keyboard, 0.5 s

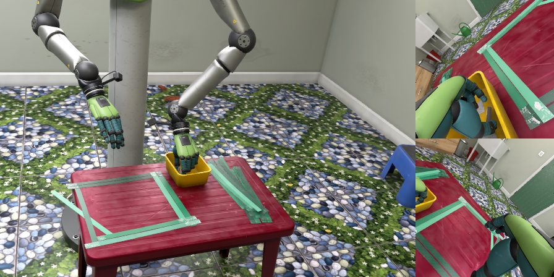R -227 738 1330, 10 99 -10, 64 -14 -76, 96, tips 15 -13 123, 21 104 125, 4 106 125, -12 107 122, -28 103 103. L 5 894 1408, 2 100 -3, -41 4 91, 25, tips 15 -18 124, 15 -72 126, 7 -43 74, -10 -40 66, -21 -39 60. Camera 1397, 5 47 88, 99 -11 0

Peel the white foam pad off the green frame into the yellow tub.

L> a5 s1 x1 thumb 0 -1 0
